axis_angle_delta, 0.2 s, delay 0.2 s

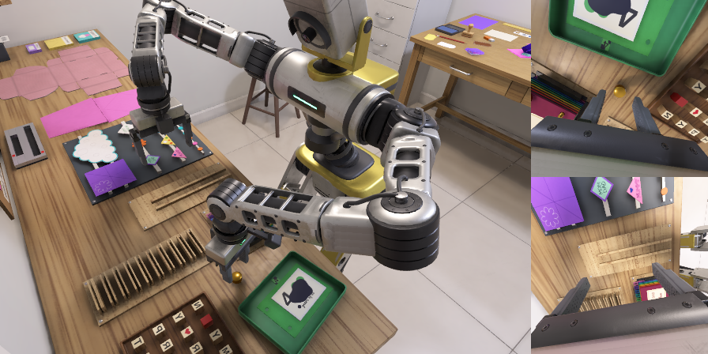R 376 -205 157, 0 0 -100, -100 7 0, 110. L 405 110 43, 0 0 -100, 96 29 0, 48. Base. Camera 625 476 697, -47 -56 -68, -77 64 0

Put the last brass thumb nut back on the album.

right position: 0.0 0.0 0.0; rotation: -0.99 -0.05 0.12 0.1
left position: 0.0 -0.1 -2.0; rotation: 0.02 -0.19 -0.98 0.2
base: 0.0 0.0 0.0
